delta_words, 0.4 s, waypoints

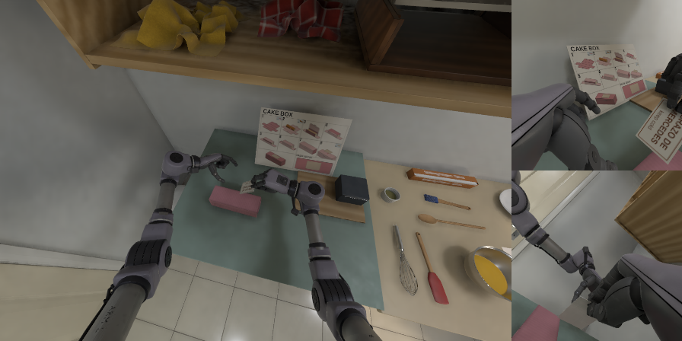R -5 607 319, -75 62 24, -59 -79 19, 0, tips 15 39 124, 21 49 125, 5 52 125, -12 43 56, -28 40 51. L -121 637 402, 59 79 -20, -51 16 -85, 52, tips 15 -1 124, 25 -92 125, 5 -44 74, -11 -40 66, -27 -37 60. Base. Head 0 57. Camera 787, 0 84 54, 100 0 0

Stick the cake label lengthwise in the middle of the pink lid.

R right 0 tipaway 0t504516494i500494497m500496498r500500500l500500500 L right 0 close 1t500500500i500500500m500500500r500500500l500500500 B493515512 E500500
